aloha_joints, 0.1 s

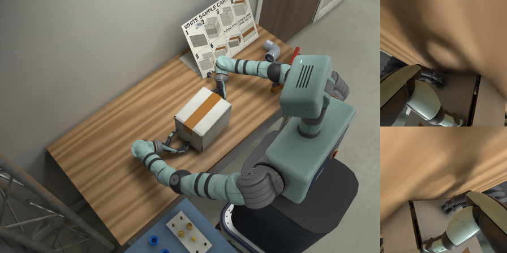R joints 53 28 -44 37 163 -123 167, 490 -115 52, 1 100 1, -81 2 -59, 65, tips 14 1 105, 18 79 106, 4 79 105. L joints 54 28 -46 36 165 -124 167, 488 113 51, 0 -100 0, 81 0 59, 64, tips 11 -1 104, 18 -78 105, 4 -78 105. Torso joints 261. Base. Camera -35 614 1419, 34 -36 -87, -77 -63 -4
[0.938, 0.492, -0.795, 0.632, 2.872, -2.163, 2.907, 0.79, 0.011, -0.001, 0.104, 0.018, -0.078, 0.105, 0.004, -0.078, 0.105, 0.926, 0.492, -0.764, 0.650, 2.848, -2.152, 2.914, 0.80, 0.014, 0.001, 0.105, 0.018, 0.079, 0.106, 0.004, 0.079, 0.105, 0.261, 0.000, 0.000, 0.000]

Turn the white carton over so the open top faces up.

[0.943, 0.486, -0.799, 0.636, 2.866, -2.155, 2.913, 0.80, 0.012, -0.001, 0.104, 0.018, -0.078, 0.105, 0.004, -0.078, 0.105, 0.934, 0.484, -0.772, 0.644, 2.844, -2.155, 2.921, 0.62, 0.018, 0.008, 0.105, 0.018, 0.079, 0.106, 0.004, 0.079, 0.105, 0.261, 0.000, 0.000, 0.000]
